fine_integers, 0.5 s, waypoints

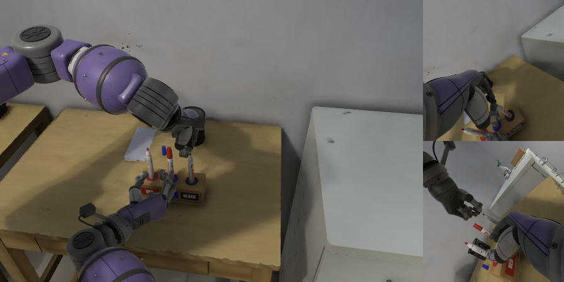R 497 130 837, 55 84 0, 84 -55 -5, 25, tips 16 26 124, 22 66 125, 7 67 125, -10 40 65. L 582 102 898, 5 -2 -100, -74 -67 -2, 2, tips 17 -34 107, 19 -56 109, 6 -45 62, -11 -44 55. Base. Camera 280 -439 1428, 43 64 -63, 83 -56 0
49741,12985,83672,-16309,-8287,-15849,2523,1564,2637,12408,2200,6643,12490,673,6677,12520,-1033,3985,6461,58205,10162,89752,28660,-12770,823,185,1723,-3356,10699,1927,-5614,10851,624,-4469,6240,-1075,-4367,5535,0,0,0

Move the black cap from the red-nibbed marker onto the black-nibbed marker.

52346,9737,83968,-16298,-8281,-15834,2516,1536,2675,12400,2326,6685,12493,671,6686,12483,-1033,4004,6505,58238,10145,89739,28623,-12801,665,0,1861,-4027,10371,2045,-4825,10440,625,-4477,6242,-1078,-4375,5537,6,-10,0
